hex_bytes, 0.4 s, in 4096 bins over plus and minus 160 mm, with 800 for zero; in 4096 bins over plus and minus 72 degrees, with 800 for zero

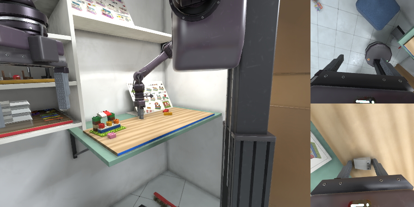R -116 279 1064, 0 100 0, 38 0 -93, 62. L -204 48 252, 0 100 0, 19 0 98, 110. Base. Camera 308, -1 17 98, 100 4 0

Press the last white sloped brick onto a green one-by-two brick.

7F67FC7FE7FC803800DC4800800800800800800000800800800
